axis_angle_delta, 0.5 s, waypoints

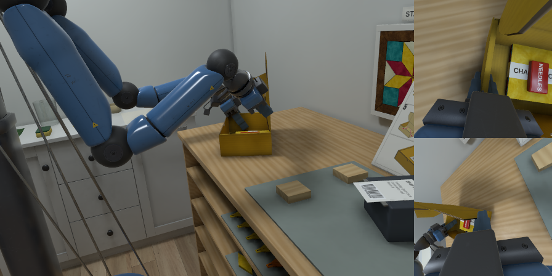R 613 -162 167, 66 30 -69, -12 -87 -48, 0. L 681 154 28, 46 -25 -85, -48 -88 0, 14. Base. Camera 191 -954 419, 27 90 -33, 94 -32 -10

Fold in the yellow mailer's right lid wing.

right position: -1.4 5.8 -0.6; rotation: 0.34 0.69 0.64 0.3
left position: 0.0 0.0 -1.3; rotation: -0.96 0.00 -0.27 0.4; gripper: 1.1
base: 0.0 0.0 0.0
